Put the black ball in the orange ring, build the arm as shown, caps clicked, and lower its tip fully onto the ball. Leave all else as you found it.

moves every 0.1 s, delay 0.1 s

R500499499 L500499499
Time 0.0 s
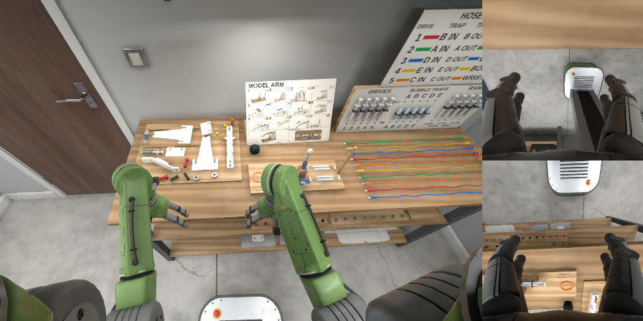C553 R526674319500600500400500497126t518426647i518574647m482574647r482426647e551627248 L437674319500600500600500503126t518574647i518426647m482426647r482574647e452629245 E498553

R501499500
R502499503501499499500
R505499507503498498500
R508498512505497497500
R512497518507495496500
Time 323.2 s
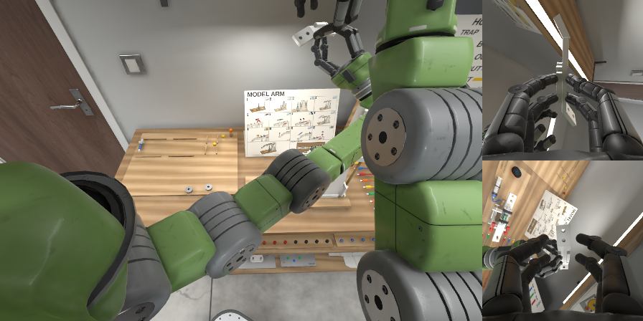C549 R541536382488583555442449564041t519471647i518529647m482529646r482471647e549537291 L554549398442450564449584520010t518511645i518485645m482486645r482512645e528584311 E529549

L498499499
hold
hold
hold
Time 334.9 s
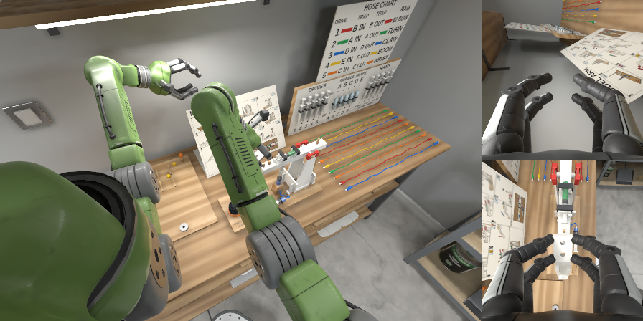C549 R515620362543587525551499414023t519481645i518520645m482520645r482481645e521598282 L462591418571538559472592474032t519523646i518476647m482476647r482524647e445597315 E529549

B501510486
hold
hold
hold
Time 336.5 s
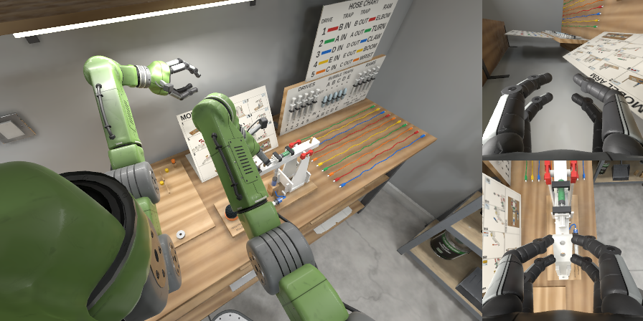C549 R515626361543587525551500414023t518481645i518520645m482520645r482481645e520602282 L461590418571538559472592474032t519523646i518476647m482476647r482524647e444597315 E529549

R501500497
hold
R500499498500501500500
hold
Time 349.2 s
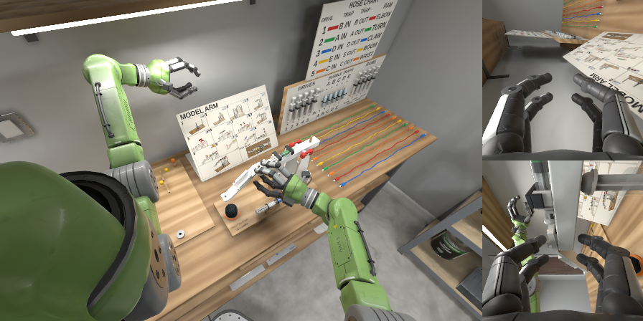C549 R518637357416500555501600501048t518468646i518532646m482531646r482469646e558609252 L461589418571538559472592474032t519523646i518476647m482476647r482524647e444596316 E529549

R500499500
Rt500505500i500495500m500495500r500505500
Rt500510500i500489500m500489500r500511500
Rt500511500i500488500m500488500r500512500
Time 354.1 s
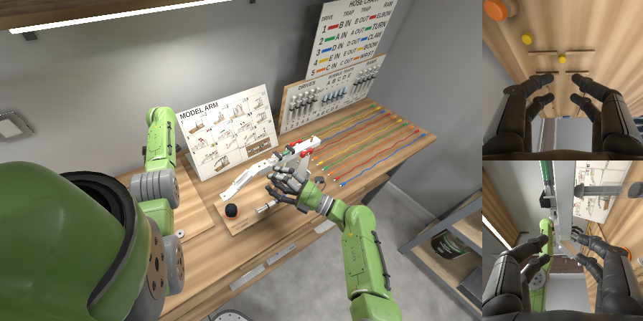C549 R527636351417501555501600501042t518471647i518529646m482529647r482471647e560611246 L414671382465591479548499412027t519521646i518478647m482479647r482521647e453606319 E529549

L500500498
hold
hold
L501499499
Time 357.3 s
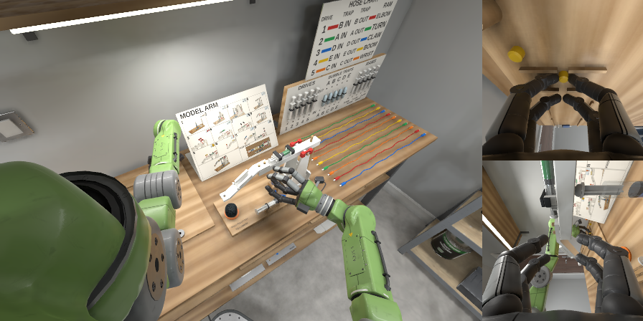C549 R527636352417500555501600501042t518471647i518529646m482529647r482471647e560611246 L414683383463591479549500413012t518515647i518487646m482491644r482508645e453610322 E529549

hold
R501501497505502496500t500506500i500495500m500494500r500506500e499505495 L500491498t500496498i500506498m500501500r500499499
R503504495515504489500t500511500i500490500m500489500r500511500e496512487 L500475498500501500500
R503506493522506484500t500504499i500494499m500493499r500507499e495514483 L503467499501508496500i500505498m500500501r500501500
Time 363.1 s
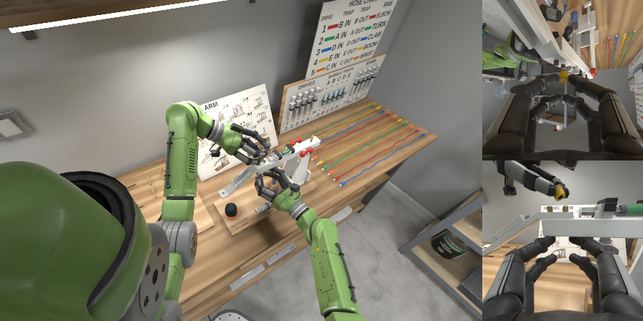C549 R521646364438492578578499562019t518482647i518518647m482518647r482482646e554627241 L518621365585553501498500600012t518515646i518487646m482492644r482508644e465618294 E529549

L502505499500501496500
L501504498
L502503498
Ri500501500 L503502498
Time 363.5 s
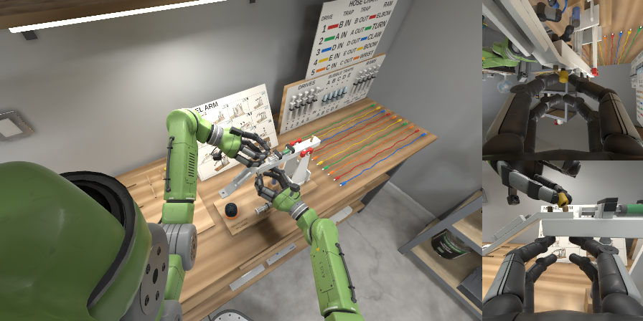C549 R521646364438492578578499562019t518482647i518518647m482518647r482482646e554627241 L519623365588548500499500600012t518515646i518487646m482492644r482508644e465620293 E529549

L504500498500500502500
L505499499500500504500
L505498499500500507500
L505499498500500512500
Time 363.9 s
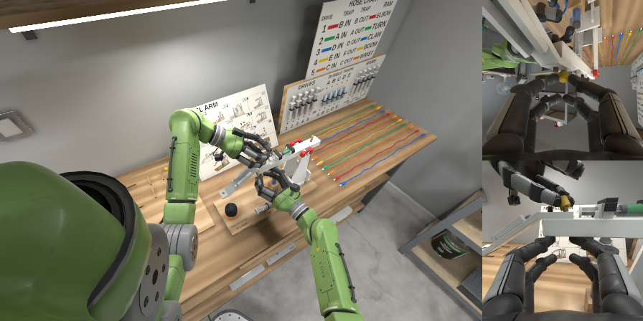C549 R521646364438492578578499562020t518482647i518518647m482518647r482482646e554627241 L521623366587550500499501600012t518515646i518487646m482492644r482508644e465620293 E529549

L506499498500500515500
L506498499500500516500
L505499499500500517500
L504499498500500517500
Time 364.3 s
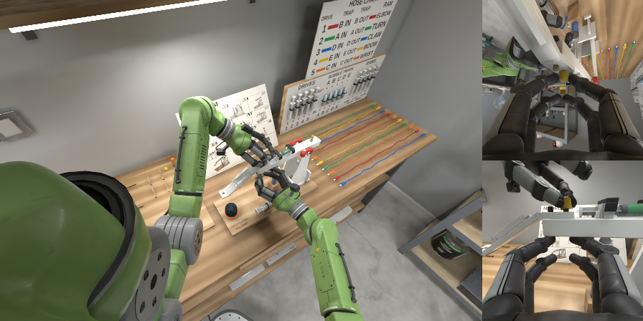C549 R521646364438492578578499562020t518482647i518519647m482518647r482482646e554627241 L523624366575566500499501600012t518515646i518487646m482492644r482508644e468616296 E529549

Ri500499500 L504499498500500516500
L503499499500500515500
L503500499500500513500
L502501498500500511500
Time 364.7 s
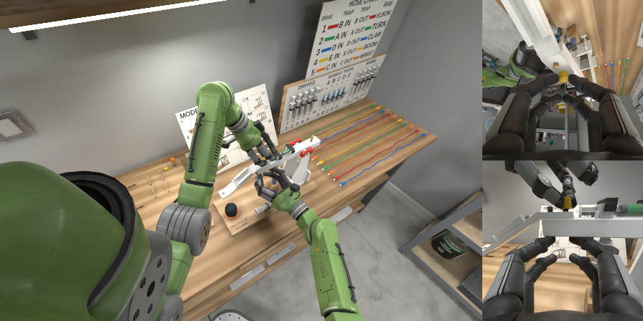C549 R521646364438492578578499562020t518482647i518518647m482518647r482482646e554627241 L523624366557582500499501600012t518515646i518487646m482492644r482508644e473609299 E529549

L502501498501500509500
L502501498501500507500
L501500499500500505500
hold
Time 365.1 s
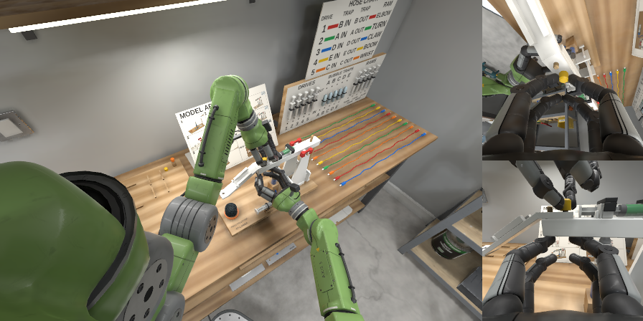C549 R520646364438492578578499562019t518482647i518518647m482518647r482482646e554627241 L524625365545589500499501600012t518515646i518487646m482492644r482508644e476606300 E529549

hold
Ri500501500
hold
Lt500497499i500504498
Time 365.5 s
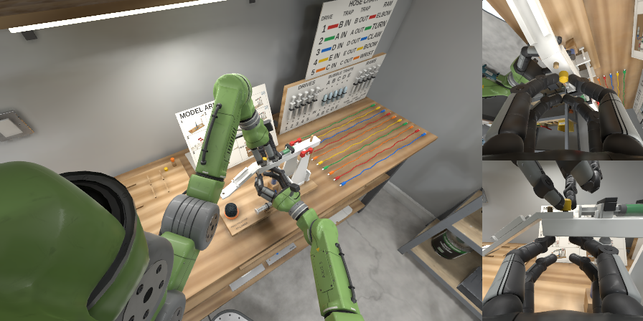C549 R521646364438492578578499562020t518482647i518518647m482518647r482482646e554627241 L524626365543590500499501600012t518515646i518487646m482492644r482508644e476605301 E529549

Lt500499500i500501500
Lt500501500i500499500m500499500r500501500
Lt500502500i500499500m500498500r500502500
Lt500502500i500498500m500497500r500503500
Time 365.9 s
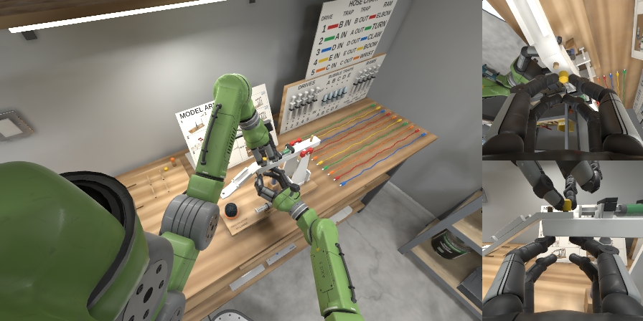C549 R521646364438492578578499562020t518482647i518518647m482518647r482482646e554627241 L524626366543590500499501600014t518516647i518486647m482491644r482508644e476605301 E529549

Lt500503500i500497500m500497500r500503500
Lt500504500i500495500m500493501r500507501
Lt500502500i500495500m500493502r500508502
Lt500501500m500493502r500507502
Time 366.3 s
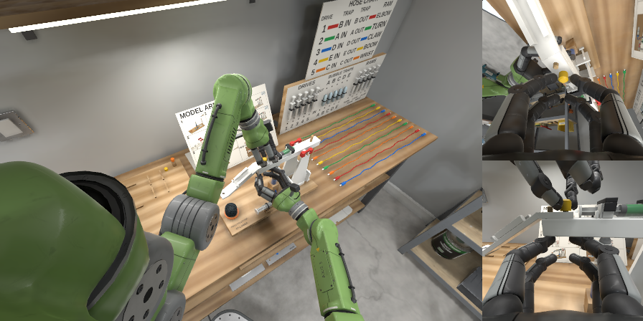C549 R521646364438492578578499562020t518482647i518518647m482518647r482482646e554627241 L524626366543590500499501600020t518519647i518483647m482488645r482512644e476605301 E529549

Lr500505501
Lm500497501
Lm500498500
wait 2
R501501498 L490483501499497500500t500501500i500499500m500498500r500502500
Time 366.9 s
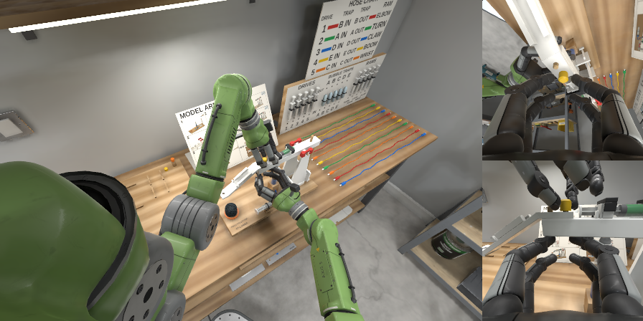C549 R521646364438492578578499562020t518482647i518518647m482518647r482482646e554627241 L524626366543590500499501600025t518520647i518480647m482480646r482520646e476605301 E529549

R502503496 L479470505498493501500
R506503490 L471477512495483502500i500499500m500499500e492481508
R511504483 L468492518491473502500
R513504482 L467501521490468502500
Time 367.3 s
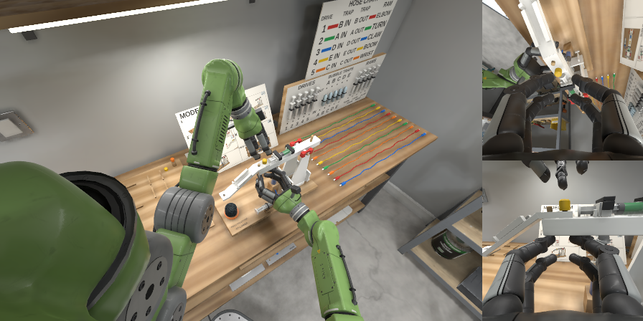C549 R522648362438492578578499562020t518482647i518518647m482518647r482482646e554628240 L516618369542591502486505599026t518521647i518479647m482478647r482521646e474599302 E529549

R512503484 L466504521490467503500
R508502489 L463506519491468503500e490501508
R505500493e501499497 L461507516492468502500e489505508
R503499496 L458510514492467502500
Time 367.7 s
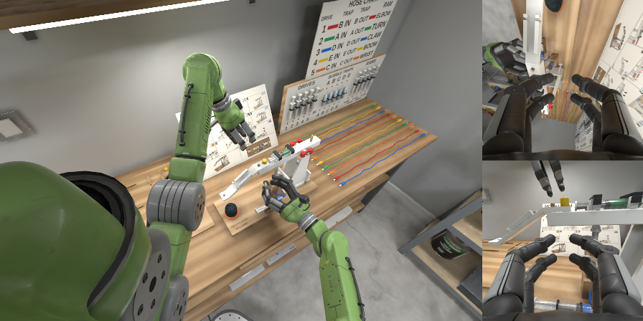C549 R527649356438492578579499562020t518482647i518518647m482518647r482482646e554628234 L501619378537593506441518579027t518521647i518479647m482478646r482522646e470596306 E529549

R501500497 L456513512492467502500
L453517509492467502500
L452519507492467502500
L450521505492467502500
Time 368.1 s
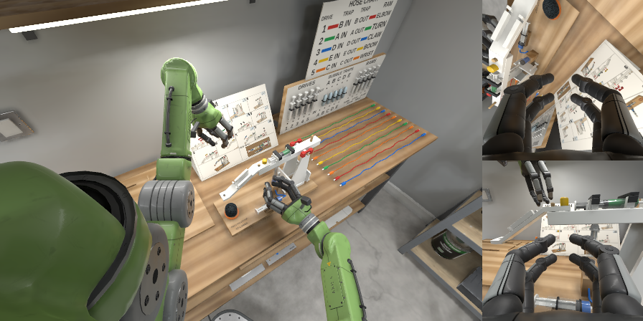C549 R528649355438492578578499562020t518482647i518518647m482518647r482482646e555628234 L481625384530595511411524538027t518521647i518479647m482478646r482522646e464598307 E529549

L448524503492467502500
L447527502493467503500
L447528502493467503500
L449530502494467504500
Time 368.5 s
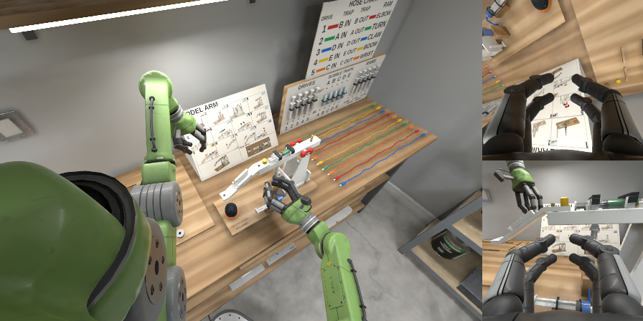C549 R528649355438492578578499562020t518482647i518518647m482518647r482482646e555628234 L458636386522597512404524487027t518521647i518479647m482478646r482522646e457601307 E529549

L451531503494467505500
L454530505494467505500
L458530507495467506500
L463530509496467507500
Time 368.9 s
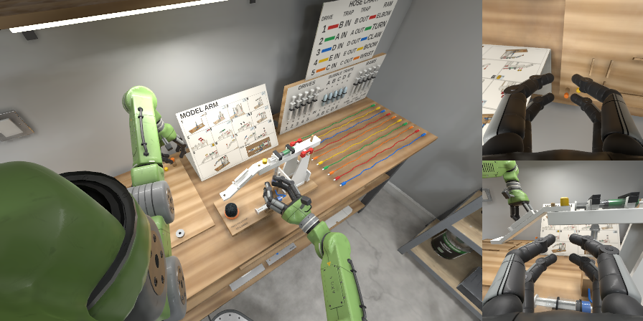C549 R528649355438492578578499562020t518482647i518518647m482518647r482482646e555628234 L436650388512599510422515440027t518521647i518479647m482478646r482522646e451605310 E529549

L468529512497468508500
L474527516498468509500
L478525519498467510500
L483523521499469510500
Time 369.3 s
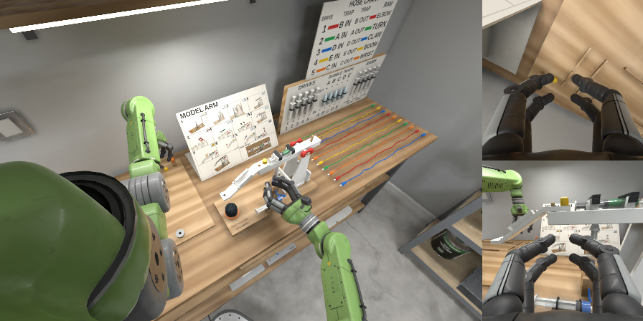C549 R528649355438492578578499562020t518482647i518518647m482518647r482482646e555628234 L421663394498600505459503409027t518521647i518479647m482478646r482522646e447606317 E529549

Re500499501 L488519520501473510500e500500525
L494511513502482507500
L499504505502492504500
L501499501
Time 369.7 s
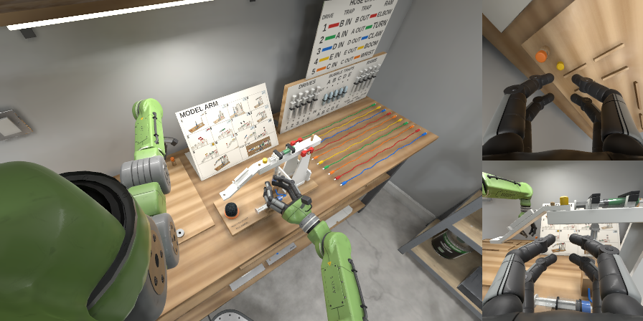C549 R528649355438492578578499562020t518482647i518518647m482518647r482482646e555627233 L414671401484599499497499400027t518521647i518479647m482478646r482522646e446603327 E529549

hold
L501499499
L501500499500500500500
hold
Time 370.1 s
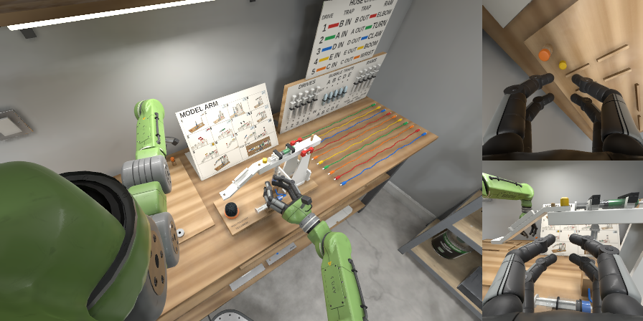C549 R528648355438492578578499562020t518482647i518518647m482518647r482482646e555627234 L414671402483599500499500400027t518521647i518479647m482478646r482522646e447603328 E529549

hold
hold
hold
L501497498
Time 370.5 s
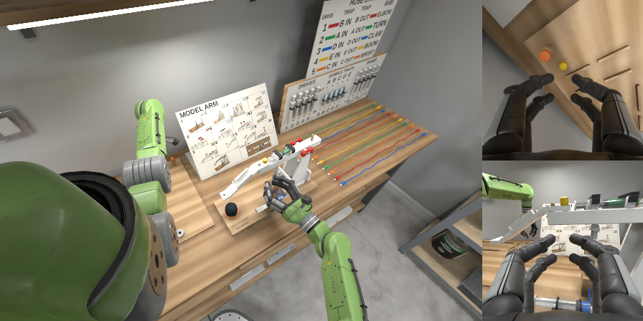C549 R528648355438492578578499562020t518482647i518518647m482518647r482482646e555627234 L414672402483599500499500400027t518521647i518479647m482478646r482522646e447603328 E529549

hold
hold
hold
L500510498
L500521497
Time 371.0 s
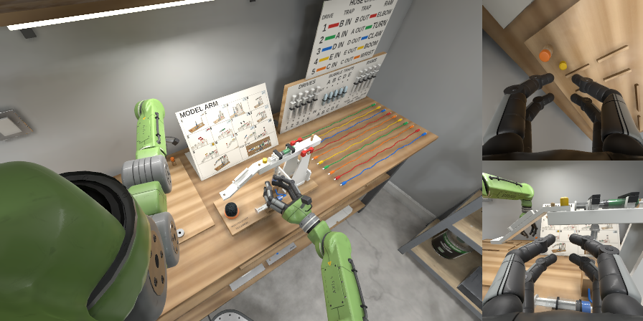C549 R528648355438492578578499562020t518482647i518518647m482518647r482482646e555627234 L414671402483599500499500400027t518521647i518479647m482478646r482522646e447603328 E529549

L501525498
L501521499
L500512498
L500503498
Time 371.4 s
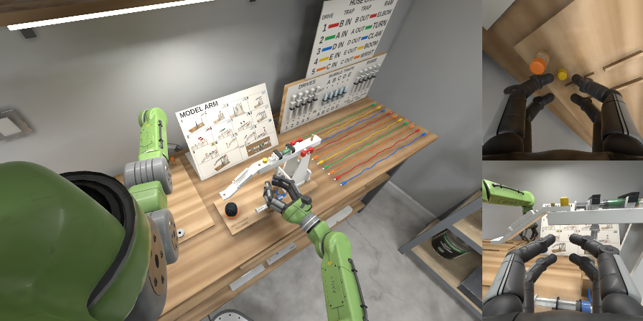C549 R528648355438492578578499562020t518482647i518518647m482518647r482482646e555627234 L414681402483599500499499400027t518521647i518479647m482478646r482522646e447606328 E529549

hold
hold
Lt500497500i500503500m500503500r500498500
Lt500491500i500508500m500508500r500492500
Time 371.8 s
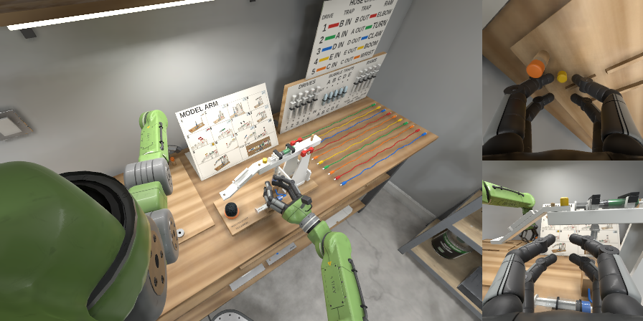C549 R528648355438492578578499562020t518482647i518518647m482518647r482482646e555627234 L414682401483599500499500400026t518521647i518479647m482478646r482522646e446607328 E529549

Lt500497500i500505500m500505500r500494500
Lt500496498i500507498m500506498r500494498
Lt500497500i500502500m500502500r500499500
Lt500496500i500504500m500504500r500497500
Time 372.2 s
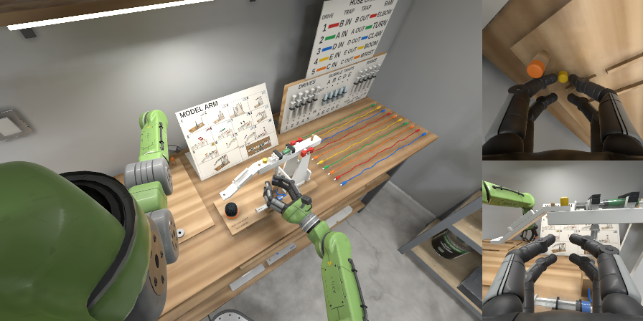C549 R528648355438492578578499562020t518482647i518518647m482518647r482482646e555627234 L414682401483599500499500400015t518516646i518485646m482484646r482516646e447607328 E529549

Lt500502500i500499500r500498501
Li500499500m500503501r500497501
Lt500498499i500502499m500501500r500501500
Lt500493499i500508498m500505498r500496498
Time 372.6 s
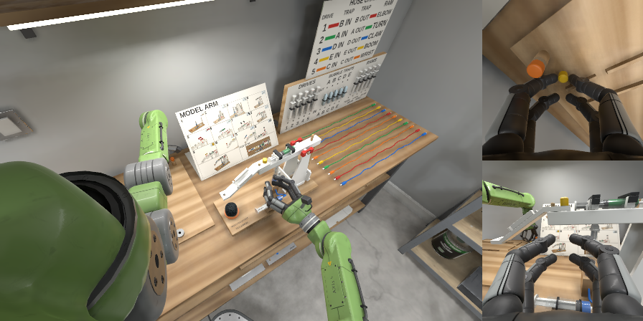C549 R528648355438492578578499562020t518482647i518518647m482518647r482482646e555627234 L414682401483599500499500400015t518516646i518485646m482488646r482513646e446607328 E529549

Lt500493499r500495498
hold
Lr500498499
hold
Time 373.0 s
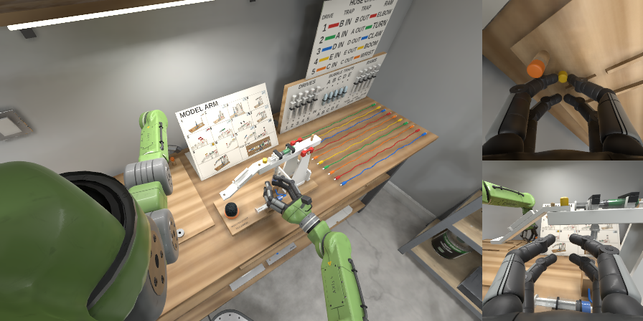C549 R528648355438492578578499562020t518482647i518518647m482518647r482482646e555627234 L414682401483599500499500400012t518513647i518486647m482492645r482509645e446607328 E529549

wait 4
L501500499
hold
hold
L500499498
R503500499 L500497498
R518505499500504500500 L500483498
R533510500500508501500 L502468497501502500500
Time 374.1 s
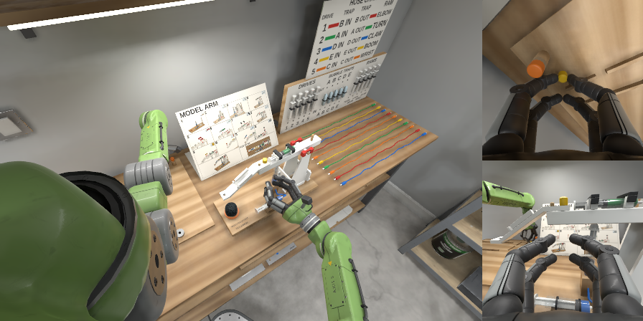C549 R529649355439492579579499562020t518482647i518518647m482518647r482482646e555627234 L414682401483599500499500400012t518514647i518486647m482493645r482509644e447606328 E529549

R534510498500508501500 L506459488503512501500
R527507497500507501500 L512457478504522501500
R514503497 L521458473504528501500
R504500498 L529460473505530502500
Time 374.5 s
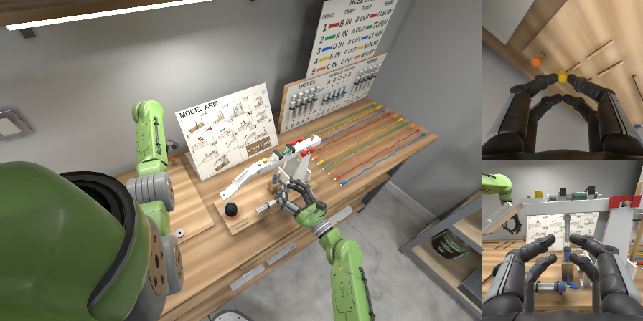C549 R542653355447492585585500553020t518482647i518518647m482518647r482482646e556629233 L418664396483598509477505403012t518513647i518486647m482493645r482509644e449608318 E529549

L538463478505530502500
R500500500 L546466484504528502500
L551469490503526503500
L553472494504524503500
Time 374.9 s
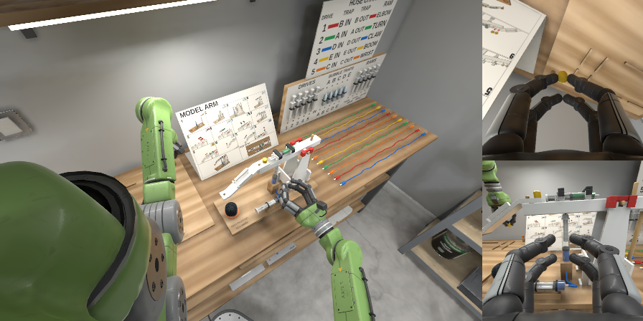C549 R542653356448492585585500552020t518482647i518518647m482518647r482482646e556629233 L435649389486596524438511422012t518513647i518486647m482493645r482509644e457612302 E529549

L555474496504523502500
L556476498504521501500
L557478500504520502500
L557479501505521502500
